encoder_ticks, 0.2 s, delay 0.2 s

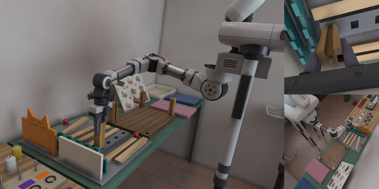R joints 8 102 -101 97 -79 78 86, 653 336 890, 0 0 -100, 0 -100 0, 36. Torso joints 633. Base. Camera 96 1020 1318, 45 -85 -27, -87 -49 10
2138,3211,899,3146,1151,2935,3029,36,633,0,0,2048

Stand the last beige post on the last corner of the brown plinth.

2211,3278,972,3206,1217,2983,3022,0,633,0,0,2048
